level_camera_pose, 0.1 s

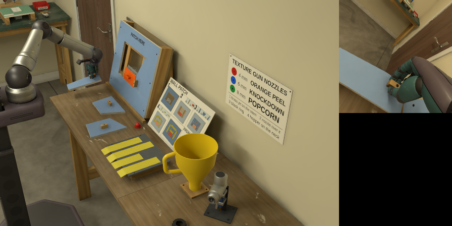R -482 1222 2399, 1 99 11, -46 -10 88, 9, tips 16 32 125, 23 56 126, 4 55 125, -13 54 121, -28 52 110. Base. Camera 1334, 0 53 85, 100 -1 0
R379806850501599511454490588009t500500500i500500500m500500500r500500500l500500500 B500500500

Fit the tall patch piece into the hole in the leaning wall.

R379799848502595530473472592000t500523491i498485494m500495498r500497499
